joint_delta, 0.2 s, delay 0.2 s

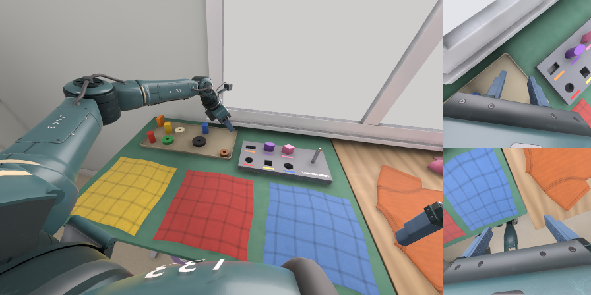R joints 105 69 -90 131 -76 97 -117, 328 -257 966, 0 0 -100, 0 -100 0, 110. L joints 91 41 -101 65 -74 53 -22, 654 250 866, 37 -32 -87, -66 -75 0, 46. Torso joints 320. Base. Head 24 41. Camera 106 34 1256, 69 31 -66, 41 -91 0

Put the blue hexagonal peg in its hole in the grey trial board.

R503499502499504504501500 L523555453493466468628504 T497 B500500500
